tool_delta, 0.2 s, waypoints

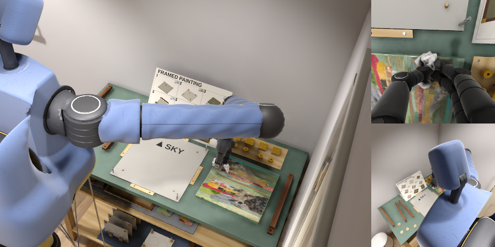R 247 1530 1320, 0 100 0, 45 0 89, 0, tips 0 -10 177, 15 3 178, -15 4 179. Base. Camera 1571, 3 70 72, 100 -5 0

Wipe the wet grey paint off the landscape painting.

R498467504501500500500t500521490i500484492m500483492 B500500500
